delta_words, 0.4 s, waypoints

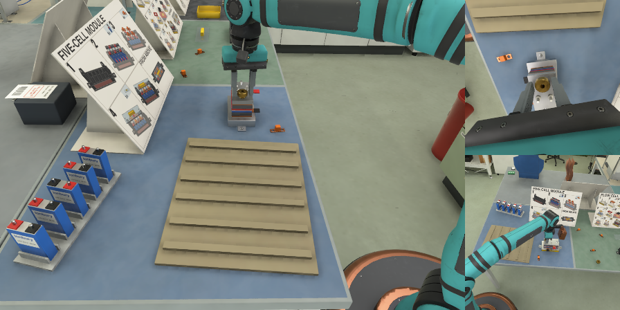R 38 439 788, 0 100 0, -99 0 -13, 35. Base. Camera 541, 1 65 76, 100 -2 0

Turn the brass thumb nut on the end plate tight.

R right 0 ccw 53
